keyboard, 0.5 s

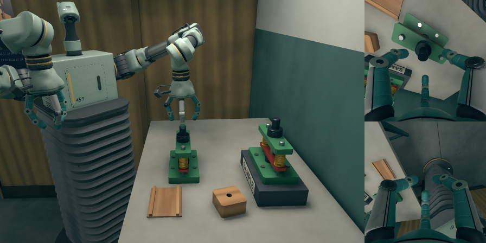R -363 273 680, 1 100 0, -71 1 71, 35, tips 0 -26 146, 22 13 147, -22 13 146. L -6 362 896, 2 100 1, -86 1 52, 78, tips 0 48 146, 40 -24 147, -40 -23 146. Base. Camera 563, -1 38 92, 100 3 0

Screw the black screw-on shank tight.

R> w1 L> d17 r62 w72 k1 j1 z2 thumb 0 0 1
